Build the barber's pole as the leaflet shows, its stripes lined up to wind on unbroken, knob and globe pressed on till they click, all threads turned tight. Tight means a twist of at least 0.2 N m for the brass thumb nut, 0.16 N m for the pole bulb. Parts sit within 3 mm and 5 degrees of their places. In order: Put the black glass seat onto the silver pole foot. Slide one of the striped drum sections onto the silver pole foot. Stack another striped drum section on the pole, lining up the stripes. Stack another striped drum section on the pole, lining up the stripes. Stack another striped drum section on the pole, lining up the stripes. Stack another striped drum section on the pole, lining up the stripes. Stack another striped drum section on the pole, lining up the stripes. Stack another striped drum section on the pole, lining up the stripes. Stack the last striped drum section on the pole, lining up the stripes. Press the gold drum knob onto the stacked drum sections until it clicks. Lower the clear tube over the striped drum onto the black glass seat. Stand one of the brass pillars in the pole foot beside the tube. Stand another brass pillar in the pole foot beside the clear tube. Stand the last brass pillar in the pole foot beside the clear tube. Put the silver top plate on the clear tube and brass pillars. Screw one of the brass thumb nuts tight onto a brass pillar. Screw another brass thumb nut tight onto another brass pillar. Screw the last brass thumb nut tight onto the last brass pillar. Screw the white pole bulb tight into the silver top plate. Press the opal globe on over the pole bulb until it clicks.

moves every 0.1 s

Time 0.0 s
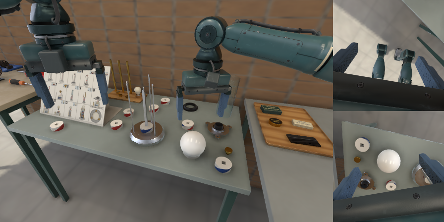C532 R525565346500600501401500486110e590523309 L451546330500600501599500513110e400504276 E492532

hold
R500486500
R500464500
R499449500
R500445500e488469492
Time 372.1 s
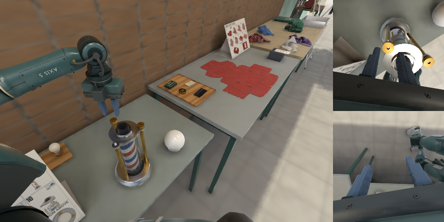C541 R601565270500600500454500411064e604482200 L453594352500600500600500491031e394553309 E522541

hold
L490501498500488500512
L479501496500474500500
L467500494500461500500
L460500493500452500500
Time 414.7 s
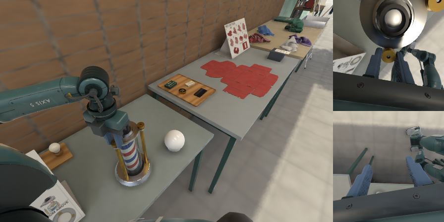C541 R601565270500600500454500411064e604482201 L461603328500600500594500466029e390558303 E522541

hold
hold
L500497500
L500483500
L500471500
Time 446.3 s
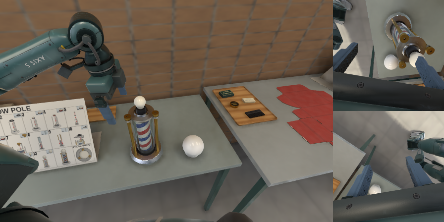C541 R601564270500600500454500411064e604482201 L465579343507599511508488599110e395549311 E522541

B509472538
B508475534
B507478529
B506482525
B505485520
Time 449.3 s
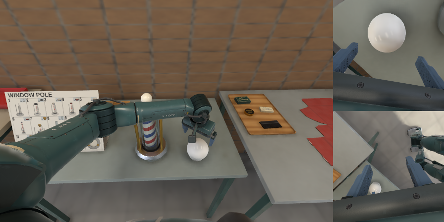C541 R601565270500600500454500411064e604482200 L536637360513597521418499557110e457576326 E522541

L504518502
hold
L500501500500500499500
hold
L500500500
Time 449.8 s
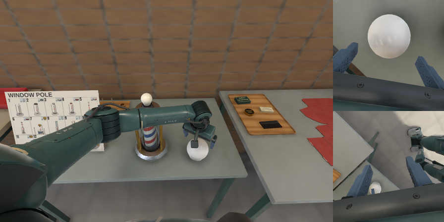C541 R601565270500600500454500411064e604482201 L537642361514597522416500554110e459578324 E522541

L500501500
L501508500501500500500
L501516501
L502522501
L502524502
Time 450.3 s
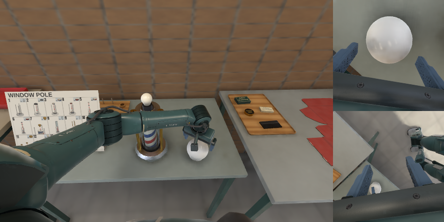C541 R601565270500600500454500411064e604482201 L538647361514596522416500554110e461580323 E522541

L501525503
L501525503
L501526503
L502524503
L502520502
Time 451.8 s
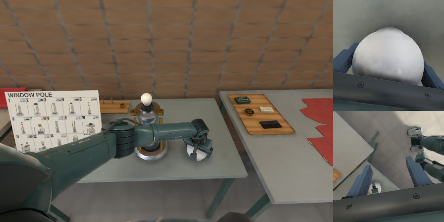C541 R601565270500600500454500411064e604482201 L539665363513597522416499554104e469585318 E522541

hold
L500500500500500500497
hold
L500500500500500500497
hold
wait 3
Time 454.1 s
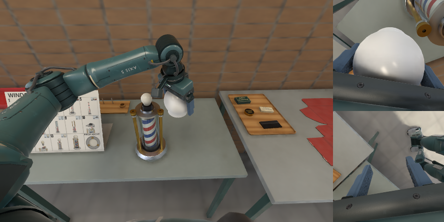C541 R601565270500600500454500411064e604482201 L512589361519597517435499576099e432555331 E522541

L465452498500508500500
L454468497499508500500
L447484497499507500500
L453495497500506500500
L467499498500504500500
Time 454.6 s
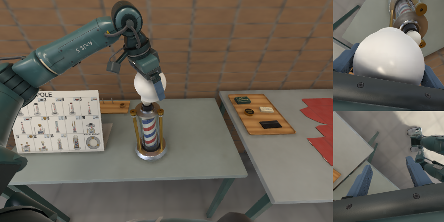C541 R601565270500600500454500411064e605482200 L488574360521597514446499584099e413549324 E522541

L484500499
hold
hold
L500500500
L500500502500500500500
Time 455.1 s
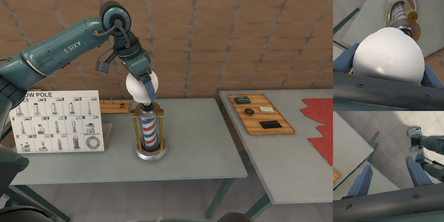C541 R601565270500600500454500411064e604482200 L484574359521597514447500585099e409549322 E522541

L500502511
L500505522
L499513531
L500521533500501500500
L500528521
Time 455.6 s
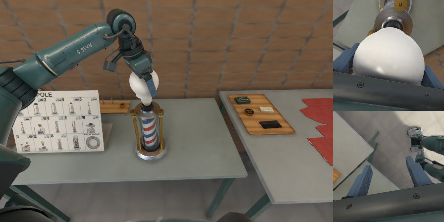C541 R601565270500600500454500411064e604482200 L484581372522597513448500585099e413551324 E522541

L500531508
L499532501
L499528500
L500521499
L500514499
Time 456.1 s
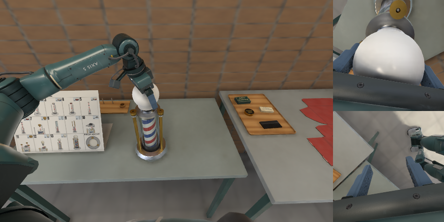C541 R601565270500600500454500411064e604482200 L484595373522597513448500586099e412556322 E522541

L500507499
L500502500
hold
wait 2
L500501500
L500503500
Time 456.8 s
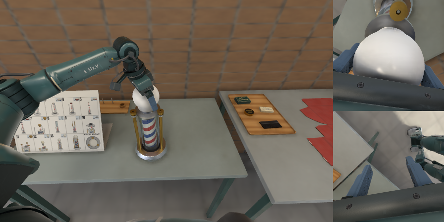C541 R601565270500600500454500411064e604482201 L484597373522597513448500586099e412557322 E522541

L500504500
L500505500
L500505500
L500506500
L500506500501500500500
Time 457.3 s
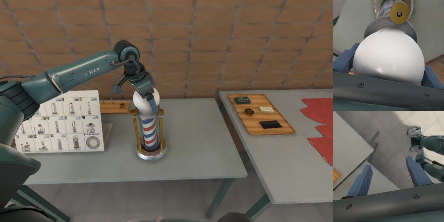C541 R601565270500600500454500411064e604482201 L484599373522597514448500586099e412558322 E522541

L500506500
L499509500
L499511500
L499513500
L499515500
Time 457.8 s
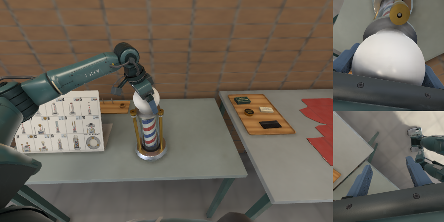C541 R601565270500600500454500411064e604482201 L484600374522596515448499586099e411558322 E522541

L500515500
L500517500
L500520500
L499522500
L500502502499500500500
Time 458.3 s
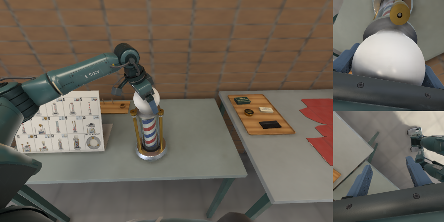C541 R601565270500600500454500411064e604483202 L484600374523596515448498585099e412559323 E522541

L499502501
L500502501
hold
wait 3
L499503500
L499505500499500501500
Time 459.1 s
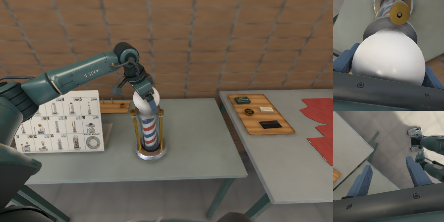C541 R601565270500600500454500411064e604482201 L484600373523596515448499586099e411558322 E522541

L499507500
L499510500
L499512500
L499515500
L499517500
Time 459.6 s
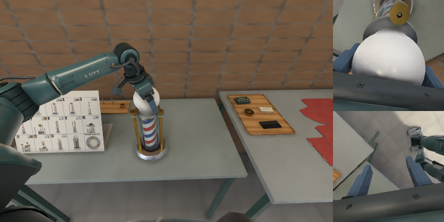C541 R601565270500600500454500411064e604482201 L484600374522596515448499585099e411559322 E522541

L499519500
L498522500498499501500
L498524499
L498527499
L498528500
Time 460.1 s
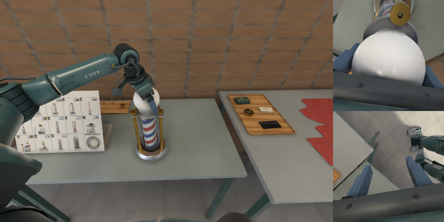C541 R601565270500600500454500411064e604483202 L484600374523596516448499585099e411559323 E522541

L498531500
L499502501499500501500
hold
L500502502500500499508
hold
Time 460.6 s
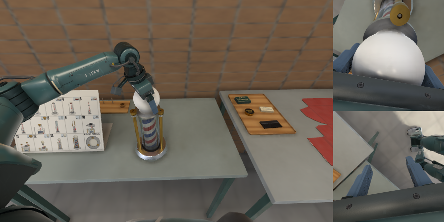C541 R601564270500600500454500411064e604482201 L484600373522596515448499585099e412558322 E522541

L500502502500499500508
hold
L499502500499499501500
L499501500
L499500500
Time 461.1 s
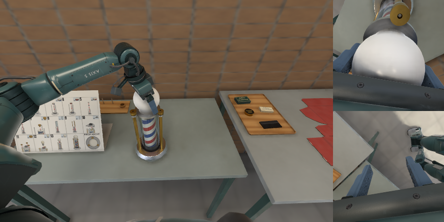C541 R601565270500600500454500411064e604482200 L484600373522597514448499585099e411558322 E522541

L499499500
L499498500499500500500
L499497500
L500500500500500500500
hold
hold
L499500500
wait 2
L499500500499500500511
hold
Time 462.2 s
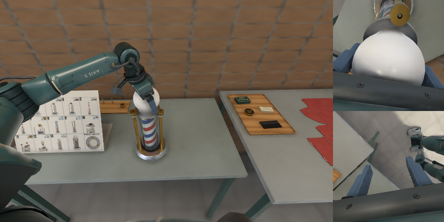C541 R601565270500600500454500411064e604482201 L484600373521597514448499585102e412558322 E522541

hold
R500500500
L501498500
L500490500
L500479500
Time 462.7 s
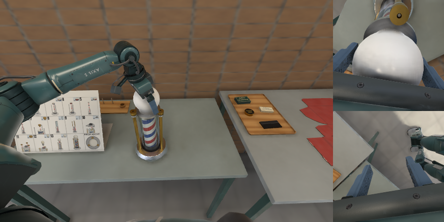C541 R601565270500600500454500411064e604482200 L484598373522597513448500585110e412558322 E522541

L500466500
L500458500
L499454498
L497457494
L489470481
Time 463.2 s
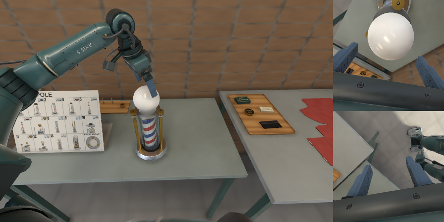C541 R601565270500600500454500411064e604482200 L483577372522597514448500585110e413551324 E522541

L482484468
L477491461
L477493460
L477494459
L478494461
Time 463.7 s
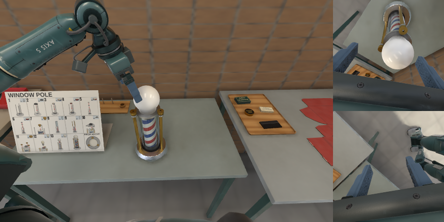C541 R601565270500600500454500411064e604482200 L472571352522597514448499585110e398548314 E522541

L482495468
L488497478
L494499489
hold
hold
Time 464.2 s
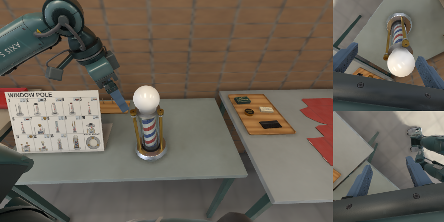C541 R601565270500600500454500411064e604482201 L466569342522597514448499585110e391546307 E522541

hold
hold
hold
hold
hold
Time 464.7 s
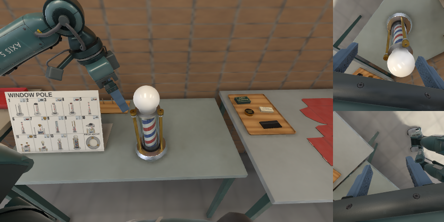C541 R601565270500600500454500411064e604482200 L466569342522597514448500585110e391546307 E522541

hold
hold
hold
hold
hold
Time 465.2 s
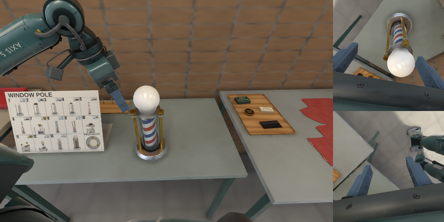C541 R601565270500600500454500411064e604482200 L466569342522597514448500585110e391546307 E522541

done
